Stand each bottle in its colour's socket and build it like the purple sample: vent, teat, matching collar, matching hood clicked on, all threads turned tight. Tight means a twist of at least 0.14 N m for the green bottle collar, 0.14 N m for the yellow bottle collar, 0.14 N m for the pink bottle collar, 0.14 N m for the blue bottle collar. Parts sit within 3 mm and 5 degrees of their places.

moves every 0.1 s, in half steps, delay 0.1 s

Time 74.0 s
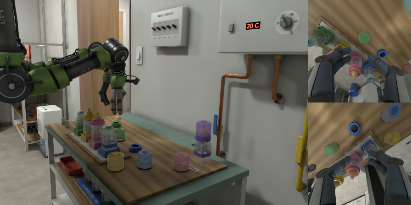C510 R464551496501600499503499400040t500471645i512528647m488528646e399520429 L455551531501600499596499471039t500529645i512472646m488472646e355518522

R435514634502492501500 L486516643500476500500
R433516631 L486516643500476500500
R435518632502492501500 L485520643502478501500
R433520631 L485522643502478501500
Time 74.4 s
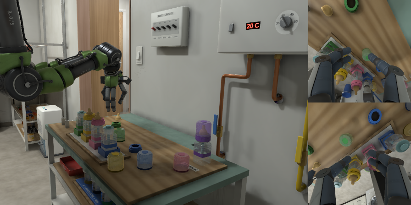C510 R454554518500600499506499400040t500471645i512528647m488528646e403520436 L453554554500600499599499484039t500529645i512472646m488472646e357517528

R433520631502492501500 L486524643503476499500
R436522630 L486526643503476499500
R436526630503492499500 L485526641502476501500
R437528628503492499500 L485530641502476501500
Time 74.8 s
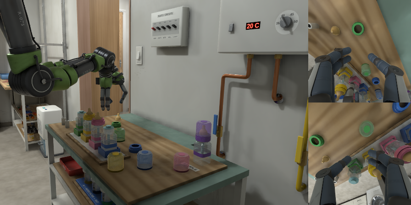C510 R444558539500600499510499401040t500471645i512528647m488528646e407518448 L451558577501600499600499496039t500529645i512472646m488472646e360515535

R437532628502492501500 L486532639502476501500
R437534626502492501500 L486536639502476501500
R437540626 L487542637502474501500
R439546623502492501500 L486546633503474499500
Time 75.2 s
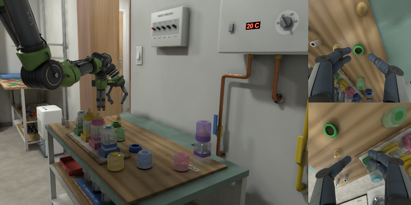C510 R434563560500600500515499401040t500471645i512528647m488528646e409513463 L449564600500600499600500510039t500529645i512472646m488472646e365510545

R445552610502492501500 L488552621503474499500
R452556596502492501500 L489554604503476499500
R466554569 L491552575502478501500
R479548543503496499500 L494546549502482501500
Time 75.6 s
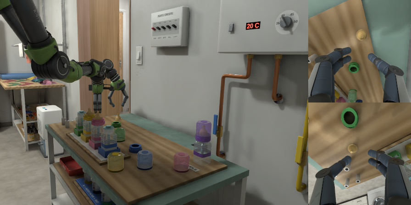C510 R425572578500600499519499402040t500471645i512528647m488528646e409505479 L447572619500600499597500524039t500529645i512472646m488472646e370504555

R489534519 L496532524
R495520507 L499518510
R498508499 L499506502
L500502500501498498500
